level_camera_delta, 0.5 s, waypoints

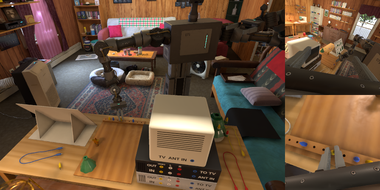R -183 796 923, 17 82 -55, -96 0 -29, 12. L 492 209 933, -95 14 -29, -29 0 96, 110. Camera 1600, -2 54 84, 100 3 0

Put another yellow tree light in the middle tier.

R556461479500500500496 L500500500500500500500
